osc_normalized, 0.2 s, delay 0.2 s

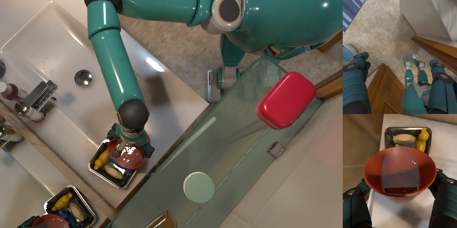R 426 -512 971, 23 -14 -96, -53 -85 0, 98, tips 0 -58 146, 12 60 147, -12 55 147. L 474 242 1073, 0 0 -100, 0 -100 0, 126, tips 0 75 145, 12 -74 147, -12 -74 147. Camera 508 -400 1935, -17 1 -98, 5 100 0

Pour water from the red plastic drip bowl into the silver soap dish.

[0.006, -0.006, 0.007, 0.007, 0.013, 0.000, -0.33, 0.000, 0.000, 0.000, 0.000, 0.000, 0.000, 0.000, 0.000, 0.000, 0.000, 0.000, 0.000, 0.000, 0.000, 0.000, -1.00, 0.000, 0.000, 0.000, 0.000, 0.000, 0.000, 0.000, 0.000, 0.000]
